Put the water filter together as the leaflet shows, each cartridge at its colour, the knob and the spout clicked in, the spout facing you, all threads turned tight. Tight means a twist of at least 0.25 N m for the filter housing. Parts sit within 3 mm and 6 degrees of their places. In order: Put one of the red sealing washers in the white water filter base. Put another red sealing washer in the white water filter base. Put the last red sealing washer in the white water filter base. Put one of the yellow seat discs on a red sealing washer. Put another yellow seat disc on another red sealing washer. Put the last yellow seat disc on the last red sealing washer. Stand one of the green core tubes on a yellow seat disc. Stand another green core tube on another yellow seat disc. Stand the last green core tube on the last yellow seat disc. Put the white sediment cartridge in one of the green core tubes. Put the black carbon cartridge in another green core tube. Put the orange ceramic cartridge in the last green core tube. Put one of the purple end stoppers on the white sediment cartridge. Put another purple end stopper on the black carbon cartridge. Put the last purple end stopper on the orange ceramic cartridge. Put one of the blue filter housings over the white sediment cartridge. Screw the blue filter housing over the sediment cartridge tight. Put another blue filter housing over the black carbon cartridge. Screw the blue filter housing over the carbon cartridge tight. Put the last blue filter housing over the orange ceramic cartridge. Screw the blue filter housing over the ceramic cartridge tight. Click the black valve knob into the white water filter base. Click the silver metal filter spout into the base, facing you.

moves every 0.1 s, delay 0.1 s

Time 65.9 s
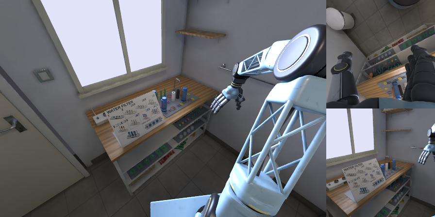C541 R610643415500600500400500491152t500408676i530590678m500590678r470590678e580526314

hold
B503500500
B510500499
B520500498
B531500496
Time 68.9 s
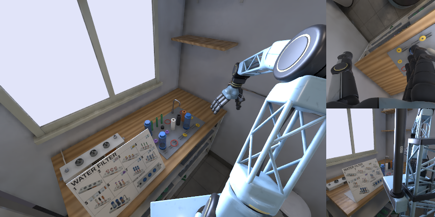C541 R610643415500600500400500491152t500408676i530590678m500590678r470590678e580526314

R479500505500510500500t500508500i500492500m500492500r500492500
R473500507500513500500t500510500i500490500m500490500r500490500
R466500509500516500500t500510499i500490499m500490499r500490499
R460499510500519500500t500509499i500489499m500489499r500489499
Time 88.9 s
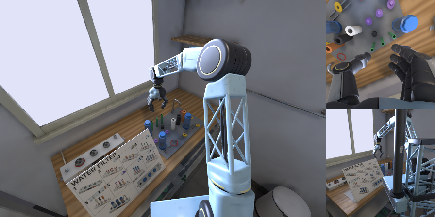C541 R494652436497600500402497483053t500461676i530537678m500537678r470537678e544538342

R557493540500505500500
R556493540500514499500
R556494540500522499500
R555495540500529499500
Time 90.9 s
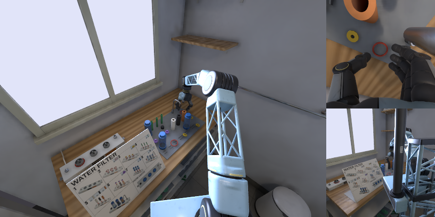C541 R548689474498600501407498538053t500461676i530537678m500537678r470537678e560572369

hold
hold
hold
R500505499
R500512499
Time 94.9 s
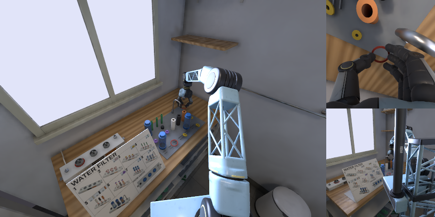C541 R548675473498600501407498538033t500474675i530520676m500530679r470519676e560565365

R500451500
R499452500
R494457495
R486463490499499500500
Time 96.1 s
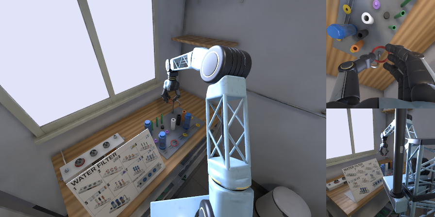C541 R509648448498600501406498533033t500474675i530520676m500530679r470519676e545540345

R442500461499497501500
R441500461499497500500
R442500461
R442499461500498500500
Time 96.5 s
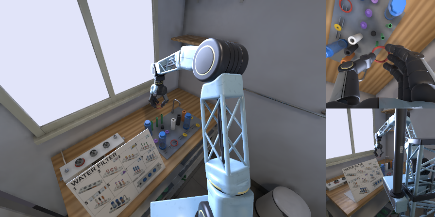C541 R485648432498600501405498530033t500474675i530520676m500530679r470519676e535534338

R443499461499498501500
R443500461499498501500
R443499461500498501500
R442500460500497500500
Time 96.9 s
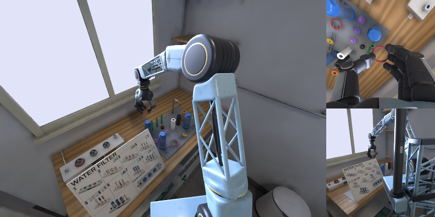C541 R465648419498600500404498528033t500474675i530520676m500530679r470519676e529532334

R442500460
R442500461499498501500e478501495
R443500461499498501500e478502496
R443501461500497501500e475504496
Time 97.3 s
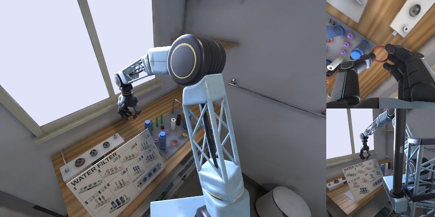C541 R441648403497600500403497525033t500474675i530520676m500530679r470519676e519532330

R442505461
R443509461500498501500
R445514463500498501500
R447520463500498500500
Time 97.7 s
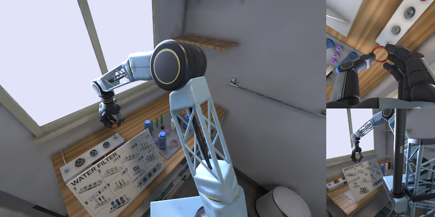C541 R417651388497600500402497522033t500474675i530520676m500530679r470519676e508534328

R448527464500498500500
R450533466500498501500
R454538469500498501500
R457541471500498501500
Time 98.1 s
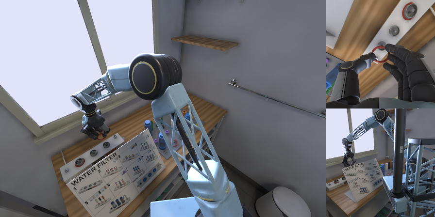C541 R394665372497600500402497519033t500474675i530520676m500530679r470519676e489543329

R463540474
R471535480500499501500
R482525487
R491517493
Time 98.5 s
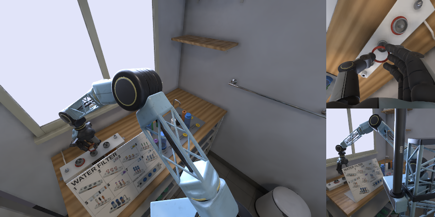C541 R382678364497600499402498517033t500474675i530520676m500530679r470519676e479551330

R497507498
R500502500
R500500500
hold
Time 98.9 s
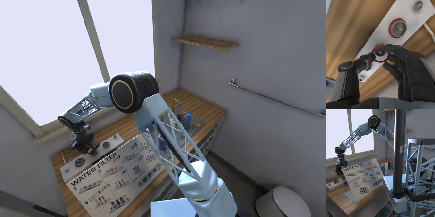C541 R380681363497600500402497517033t500474675i530520676m500530679r470519676e476554330

hold
hold
R501506500
R501511500
R500512500501500500500
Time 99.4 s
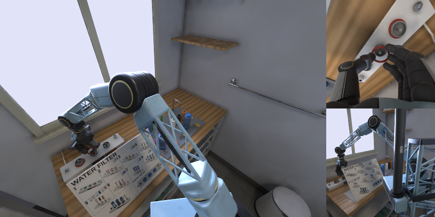C541 R380682363497600500402497517033t500474675i530520676m500530679r470519676e476554330

R500508500
R500506499
R501507499
R500506500
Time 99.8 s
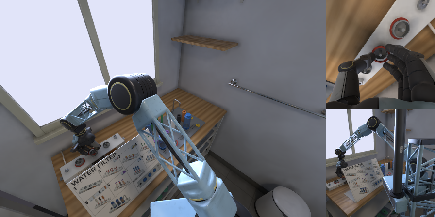C541 R380686363497600500402497517033t500474675i530520676m500530679r470519676e474556330

R500505500
hold
hold
hold
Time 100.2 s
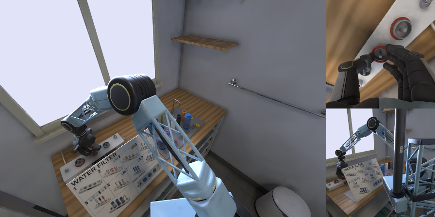C541 R380688363497600500402497517033t500474675i530520676m500530679r470519676e474556331

R501499499t500507498
Rt500502499i500504501m500495499r500504501
R500498500t500494500i500511501m500502499r500512501
Rt500488500i500516501m500507499r500517501
R500498500t500487501i500514501m500508500r500514501
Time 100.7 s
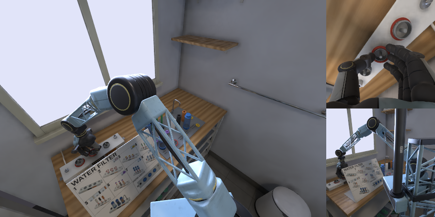C541 R380688363497600500402497517033t500473675i530523677m500529679r470523677e474556331

R501498500m500506500
R502493501
R505488504t500498500i500501500
R512478508500501500500
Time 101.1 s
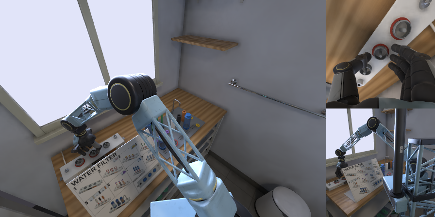C541 R381686363497600500402497517052t500461676i530537678m500537678r470536678e475555330

R519469514500503500500
R528460521500504500500
R536456526500505500500
R542456528499506500500
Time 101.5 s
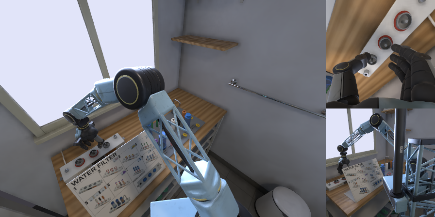C541 R388675368496600501402496520053t500461676i530537678m500537678r470536678e482548329

R545459528499507499500
R548463528499507499500
R552468528500507499500
R556473527500508499500
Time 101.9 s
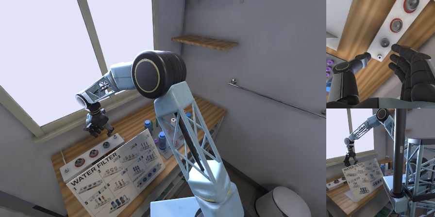C541 R408657381496600501405496530053t500461676i530537678m500537678r470536678e501535326

R559480525500508499500
R561487522500508499500
R563492520500508499500
R565496516499509499500
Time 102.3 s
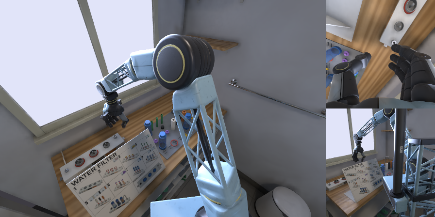C541 R433649390497600502409497541053t500461676i530537678m500537678r470536678e514528322

R566498513499509499500
R567500509500509499500
R566500506500508500500
R567502502500508500500
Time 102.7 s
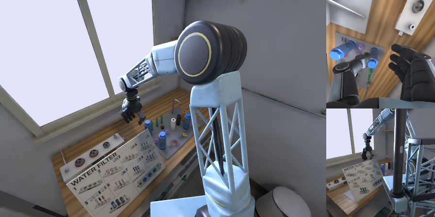C541 R456649394497600501414497551053t500461676i530537678m500537678r470536678e523523317

R567505499500509499500
R567508495500509499500
R565510492499508499500
R566512490499508499500
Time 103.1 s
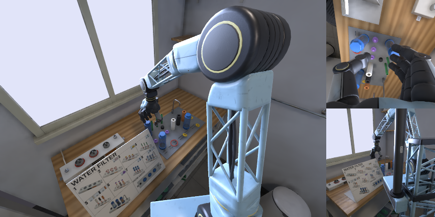C541 R487651393497600502421497562053t500461676i530537678m500537678r470536678e535517307

R563515487500508499500
R557520486500507499500
R549525486500506499500
R536531490499504499500
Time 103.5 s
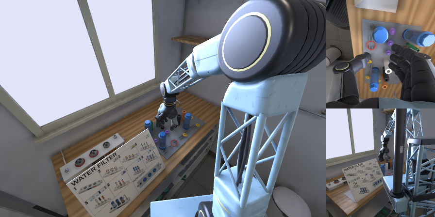C540 R508657388498600502428497569053t500461676i530537678m500537678r470536678e540515303

R523536493500503499500
R511542497500501499500
R504545499
R500542500
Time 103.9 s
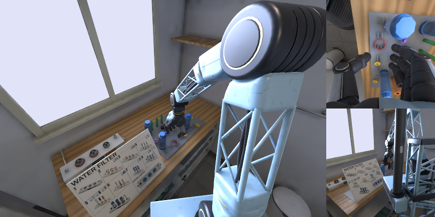C541 R520674385499600501431498572053t500461676i530537678m500537678r470536678e542519313

R500536499
R500526499
R500516500e502507514
R500507501e503504507
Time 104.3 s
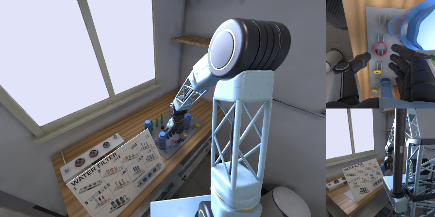C541 R520686385499600501431498572053t500461676i530537678m500537678r470536678e541523321

R501502500
hold
hold
R499505500
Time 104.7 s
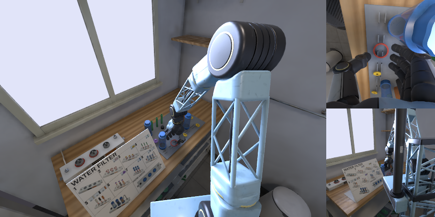C541 R520688385499600502431498572053t500461676i530537678m500537678r470536678e542524323

R498512500
R498519501
R499521501
R500517500
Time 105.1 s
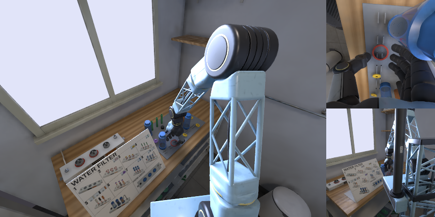C541 R519694385499600501431498572053t500461676i530537678m500537678r470536678e540527328

R499511500
hold
hold
hold
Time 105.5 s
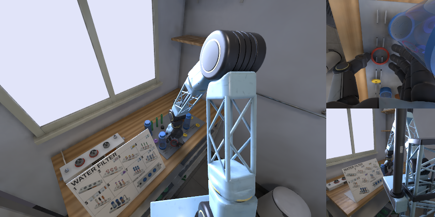C541 R519698385499600501431498572053t500461676i530537678m500537678r470536678e539529330

hold
Rt500502500i500498500m500498500r500498500
Rt500505500i500495500m500495500r500495500
Rt500508500i500492500m500491500r500491500
Rt500511500i500489500m500489500r500489500
Rt500512500i500489500m500489500r500489500
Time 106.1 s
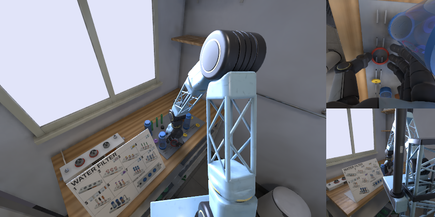C541 R519698385499600502431498572042t500466676i530531678m500531678r470531678e540529330

Rt500503500i500499500m500499500r500499500
Rt500504498i500500499m500498498r500500499
Rt500506497i500500499m500497498r500500499
Rt500510497i500494499m500493499r500494499
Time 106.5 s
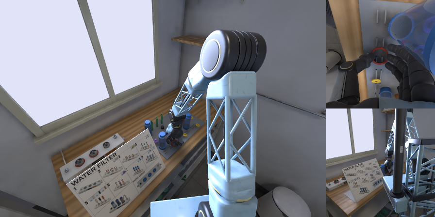C541 R519698385499600502431498572032t500473675i530526677m500528678r470525677e539529330

R500498500m500492499
R500494500
R500486500t500506499i500499500m500492498
R500478500t500505499i500501500m500493498r500498499
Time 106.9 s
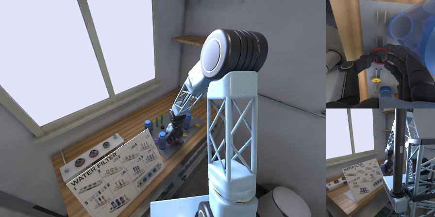C541 R519695385499600502431498572031t500474675i530521677m500529679r470523678e540527328

R500476500
R500480500
R501489500
hold
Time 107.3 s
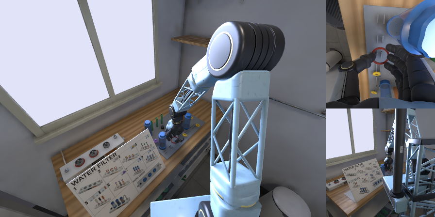C541 R519687385499600502431498572031t500474675i530522677m500528679r470522677e541524322

R500500500
hold
hold
hold
R500495500
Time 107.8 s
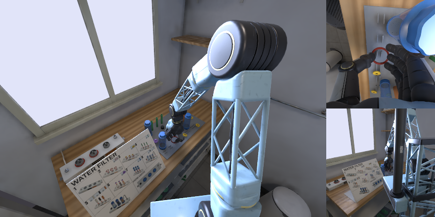C541 R519687385499600502431498572031t500474675i530522677m500528679r470522677e541524322

R500488500
R500478500
R500469500
R500461500
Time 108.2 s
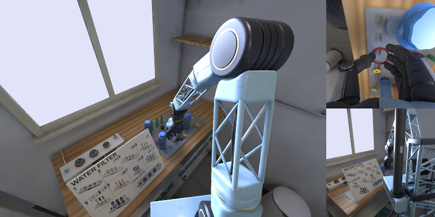C541 R519681385499600502431498572031t500474675i530522677m500528679r470522677e542520315

R498456500
R491457502t500507498i500499500m500492498
R481460504499499501500r500497500
R467467507498498501500t500508498i500498500
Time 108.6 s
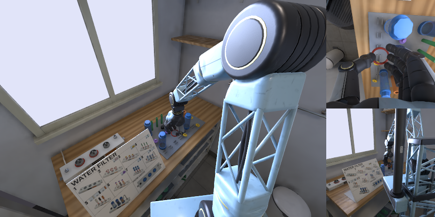C541 R517666385499600502431498572031t500474675i530522677m500528679r470522677e542516306

R455472509498497501500
R444478510498497501500r500497499
R438482509498496502500t500506498i500501500r500498499
R435487507498496502500t500507498r500497499
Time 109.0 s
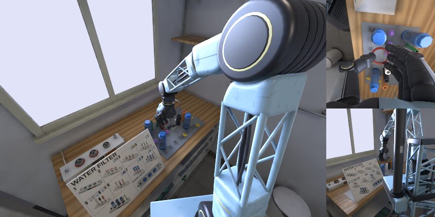C541 R501654389498600500428498570031t500474676i530520677m500528679r470522678e539516304

R434490506499496502500t500508497i500500499m500491498
R434493503499496502500t500506498i500501500m500492498r500498499
R433495501498496502500t500505498m500493498
R433498499498496502500t500506498i500501501m500492498
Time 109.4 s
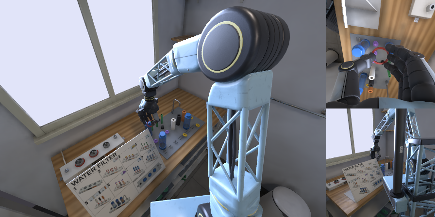C541 R474649391496600497424498565031t500474675i530520676m500528679r470522678e531519312

R433501496498496502500t500507498i500499500r500497499
R434505493499496503500t500506498i500499500r500498499
R436509491499496503500t500507498
R438516490499496502500t500508497m500491498r500497499
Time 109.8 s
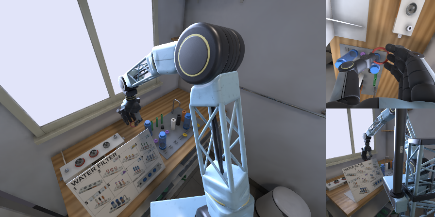C541 R443650390493600494420498560031t500474675i530521677m500528679r470522677e518527323

R439522488499497502500
R441528487499497502500t500507498m500492498
R444533485499497502500t500508498m500491498
R448538485499497502500
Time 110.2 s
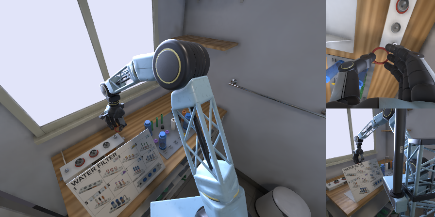C541 R422657386492599492418498557031t500474675i530521677m500529679r470523677e507535329

R452541484499497502500
R461539486499497502500
R469534489
R481525493500499501500
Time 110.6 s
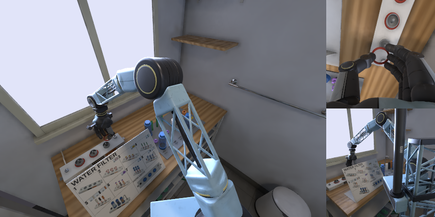C541 R400675380491599489415498553031t500474676i530521677m500528679r470523677e490549337

R490516496500499501500
R497508499
Rt500504498i500501500m500493498r500498500
hold
